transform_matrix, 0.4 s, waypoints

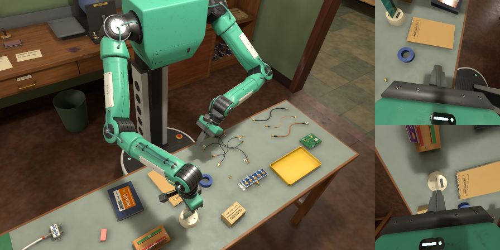R 705 -281 102, 0 9 -100, -100 0 0, 0. L 471 -75 107, 7 -59 -81, -100 -10 -1, 0. Camera 1101 -622 1061, -56 43 -71, 55 83 6
right matrix: 0.001 -1.000 0.003 0.705 -0.996 -0.001 0.090 -0.281 -0.090 -0.003 -0.996 0.102; gripper: 0.000
left matrix: 0.072 -0.995 0.066 0.471 -0.802 -0.097 -0.589 -0.075 0.593 -0.010 -0.805 0.107; gripper: 0.000

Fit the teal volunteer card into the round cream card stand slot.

right matrix: 0.001 -1.000 -0.004 0.705 -0.997 -0.001 0.082 -0.285 -0.082 0.004 -0.997 0.099
left matrix: 0.073 -0.995 0.066 0.471 -0.802 -0.098 -0.589 -0.074 0.593 -0.010 -0.805 0.107
